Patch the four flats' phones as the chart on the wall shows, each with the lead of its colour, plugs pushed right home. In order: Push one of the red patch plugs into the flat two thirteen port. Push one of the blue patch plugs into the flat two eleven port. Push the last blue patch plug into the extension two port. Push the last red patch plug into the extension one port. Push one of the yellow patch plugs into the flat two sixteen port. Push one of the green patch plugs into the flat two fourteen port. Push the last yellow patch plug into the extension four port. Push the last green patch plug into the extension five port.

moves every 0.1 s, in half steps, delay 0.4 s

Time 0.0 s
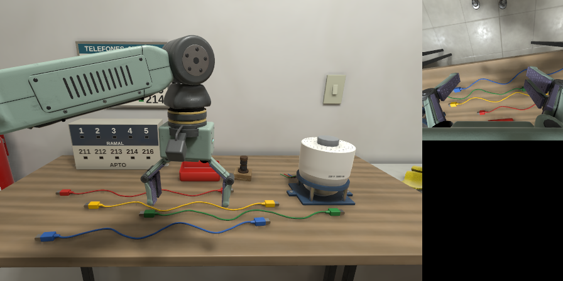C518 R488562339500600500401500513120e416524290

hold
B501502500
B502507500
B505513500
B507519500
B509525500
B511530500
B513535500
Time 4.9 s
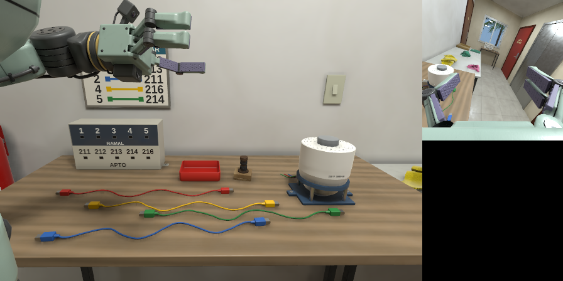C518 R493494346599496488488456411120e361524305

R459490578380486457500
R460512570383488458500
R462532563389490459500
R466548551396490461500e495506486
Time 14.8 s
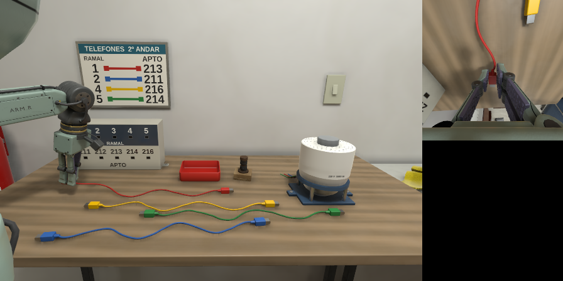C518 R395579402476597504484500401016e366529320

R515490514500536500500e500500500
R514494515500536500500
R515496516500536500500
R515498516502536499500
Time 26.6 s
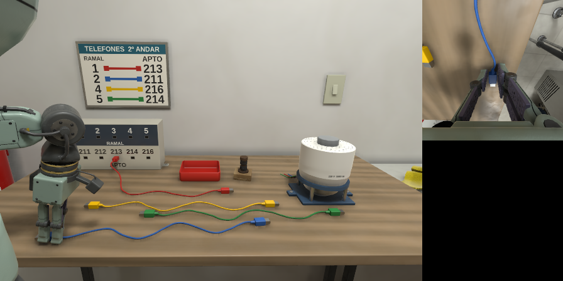C518 R412589353476597498510500401017e357528297

hold
hold
hold
R498472504500504500500e506484495
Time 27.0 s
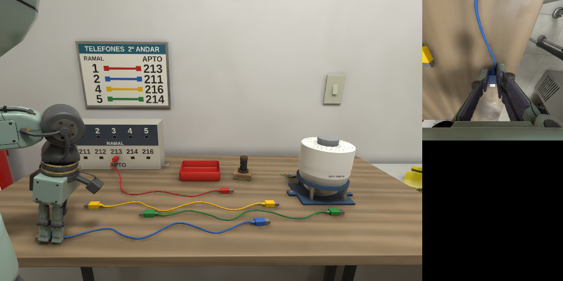C518 R412589353476597498510500401016e357528297

R494444512500510500500
R487440530500522500500
R479452546498532501500
R475470556500536500500
R476486558501538502500
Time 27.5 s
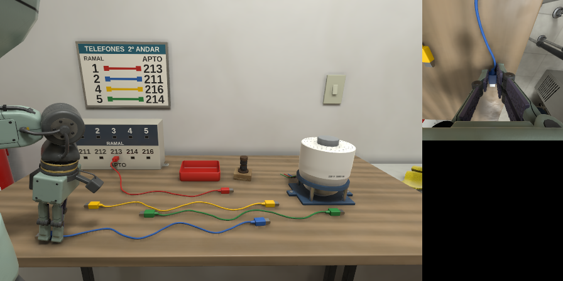C518 R412587353476597498509500400016e358526296

R475496556501538502500
R475498556501538502500
R477498552503538500500e498516511
R477496550502538499500
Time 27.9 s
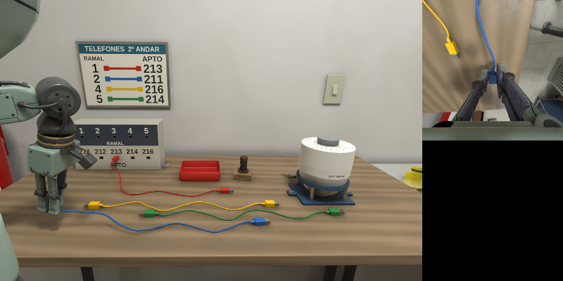C518 R408576363477597502488499401016e358526298

R478496551500538500500
R477498550501536502500
R479498548501536502500
R479498548500538500500
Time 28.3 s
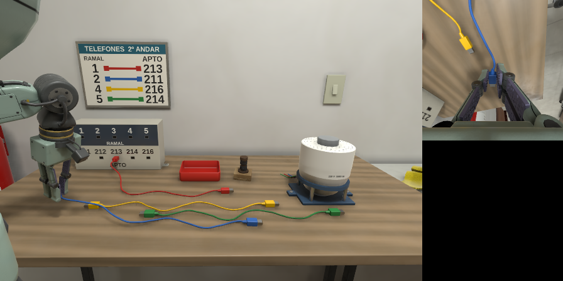C518 R403575375478597509460500408016e358531302

R479498548502538499500e501512512
R477498550503538500500
R476496551501538502500
R478498551500538500500
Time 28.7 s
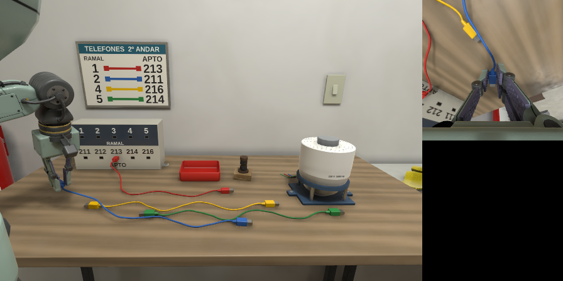C518 R398574386481597515436500423016e357535306

R477498552500538500500
R475496554503538500500
R475496556503538500500e509506526
R473498560501538502500e514500532
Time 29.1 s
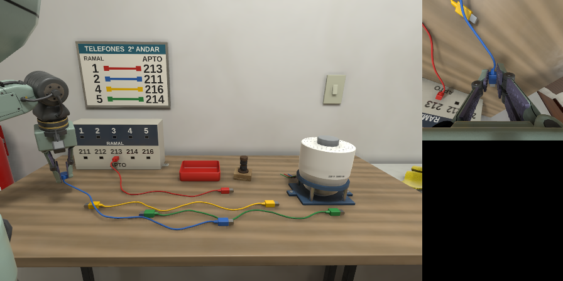C518 R393574397487597520417500445016e358538309

R474500565501536502500
R476506568501534502500
R482516563501526502500
R491524554501514502500
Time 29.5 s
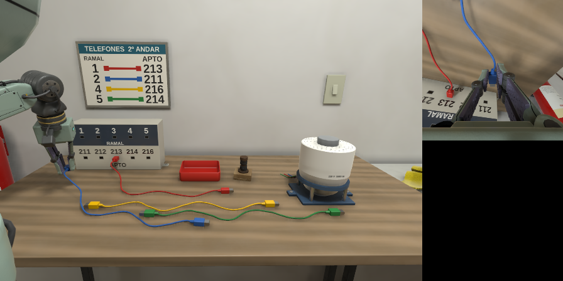C518 R388573409494597523404500472016e360541315

R497520540503506500500
R500512527
R499506516
R500502507
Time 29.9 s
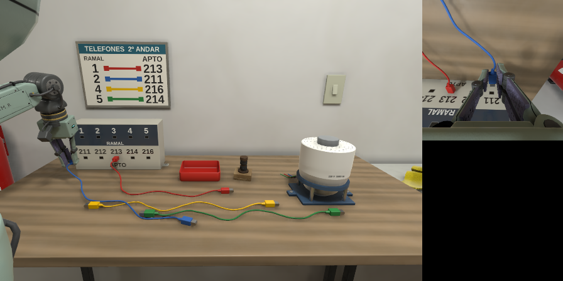C518 R383575423499597523400500496016e364543325

R500500503
R500500503
hold
hold
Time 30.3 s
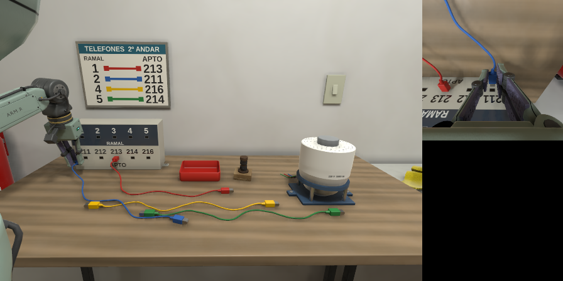C518 R382578430500597524400500499016e367545330

hold
R502500509e507488510
R502500519e513488518
R502498519
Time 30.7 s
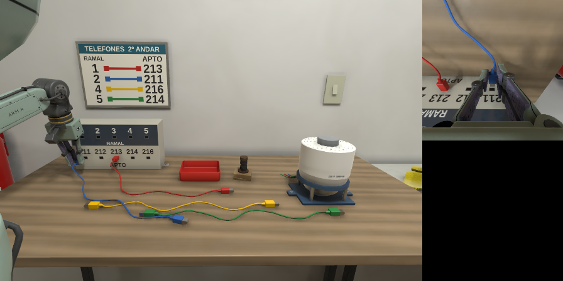C518 R382578431500597524400500498016e368545330

R500500513500500500500
R498500511
R500500513
R499500516
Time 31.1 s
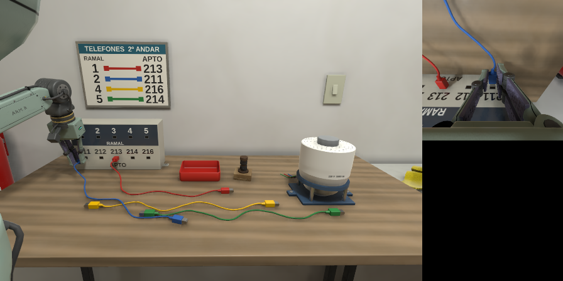C518 R383578433500597524400500498016e369544332

R499500516
R500500517
R500500520
R501502522506500501500
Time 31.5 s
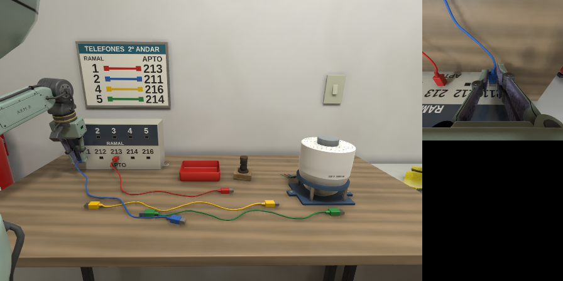C518 R382578435500597524400500498016e371544335

R500502517
hold
hold
hold
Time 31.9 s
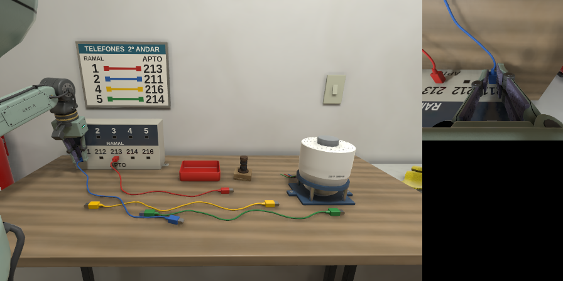C518 R382578437500597522400500498016e373543337

R500502510506500501500
R501500504
R500500500503500500500
R500500497
hold
